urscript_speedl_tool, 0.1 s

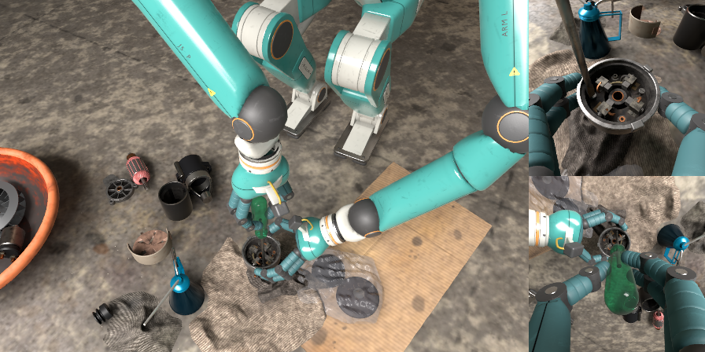R -26 580 381, -3 100 1, -90 -2 -43, 13, tips 0 -15 145, 12 12 145, -12 18 146. L -31 766 408, -86 50 -4, -4 2 100, 72, tips 0 46 145, 12 -43 146, -12 -43 146. Camera 846, -3 78 63, 100 4 0

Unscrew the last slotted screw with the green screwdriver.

speedl(in_tool([-0.003, -0.006, -0.001, -0.01, 0.05, -1.97]), a=5) # right
rq_move(255) # right
set_thumb([0.000, 0.000, 0.000]) # right
set_index([0.000, 0.000, 0.000]) # right
set_middle([0.000, 0.000, 0.000]) # right
speedl(in_tool([-0.006, -0.004, -0.002, -0.20, -0.01, 0.17]), a=5) # left
rq_move(139) # left
set_thumb([0.000, 0.000, 0.000]) # left
set_index([0.000, 0.000, 0.000]) # left
set_middle([0.000, 0.000, 0.000]) # left
